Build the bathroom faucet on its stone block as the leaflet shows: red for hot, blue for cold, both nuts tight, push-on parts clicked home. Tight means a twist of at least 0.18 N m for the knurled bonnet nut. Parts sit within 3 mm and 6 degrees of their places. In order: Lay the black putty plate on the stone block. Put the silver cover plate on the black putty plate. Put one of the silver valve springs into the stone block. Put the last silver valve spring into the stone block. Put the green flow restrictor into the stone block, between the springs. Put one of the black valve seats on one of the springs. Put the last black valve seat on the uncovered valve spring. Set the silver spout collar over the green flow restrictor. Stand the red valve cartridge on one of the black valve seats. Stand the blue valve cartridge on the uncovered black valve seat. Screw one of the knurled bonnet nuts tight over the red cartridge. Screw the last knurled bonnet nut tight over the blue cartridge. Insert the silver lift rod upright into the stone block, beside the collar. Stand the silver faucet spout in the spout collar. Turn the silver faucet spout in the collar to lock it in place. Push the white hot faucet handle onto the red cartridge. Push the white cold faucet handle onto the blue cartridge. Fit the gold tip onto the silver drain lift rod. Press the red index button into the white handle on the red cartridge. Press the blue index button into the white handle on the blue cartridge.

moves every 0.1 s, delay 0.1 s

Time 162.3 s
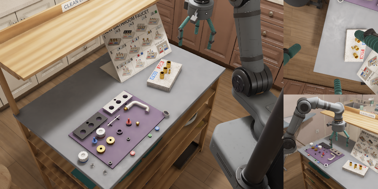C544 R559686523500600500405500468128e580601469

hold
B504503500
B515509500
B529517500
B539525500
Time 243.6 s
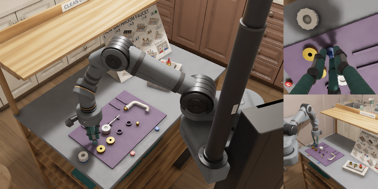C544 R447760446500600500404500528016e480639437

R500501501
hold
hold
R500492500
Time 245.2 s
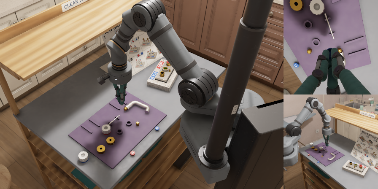C544 R478738487500600500404500528007e506617464

R539496551
R539496551
R539497551
R539499552
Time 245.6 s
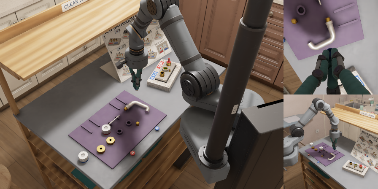C544 R498735512500600500404500528007e521617483

R539500552
R539501552
R538502551
R535503546
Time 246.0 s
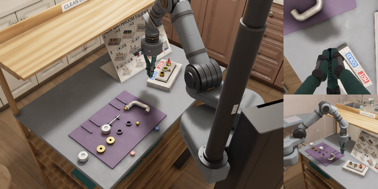C544 R513735532500600500404500528007e530620494

R530504539
R521506528
R512507517
R505504507
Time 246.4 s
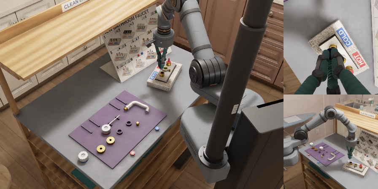C544 R526737549500600499404500528007e540626506

R501501502
hold
hold
R500507500
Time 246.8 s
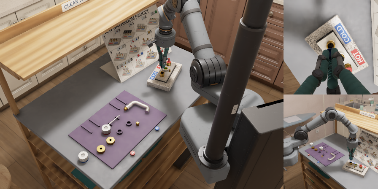C544 R527738551500600500404500528007e541627507

R500514500
R499516500
R499513500
R500510500
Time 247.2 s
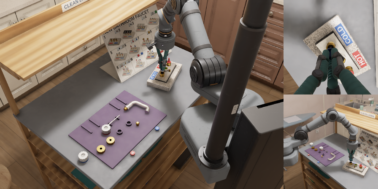C544 R527743551500600500404500528007e540630509

R500508500
R500507500
R500506500
R500504500
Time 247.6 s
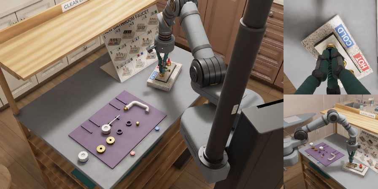C544 R527747551500600500404500528007e540632510

hold
hold
R500500500500500500510
R500500500500500500507
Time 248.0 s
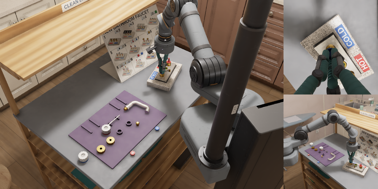C544 R527748551500600500404500528007e540633510

hold
hold
R500498500
R500491500
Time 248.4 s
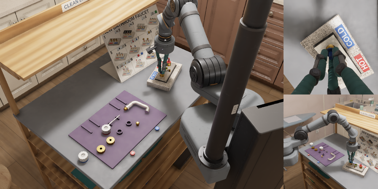C544 R527748551500600500404500528014e540633510

R499483498500498500500
R492476487500488500500
R484473472500477500500
R474479457500468500500
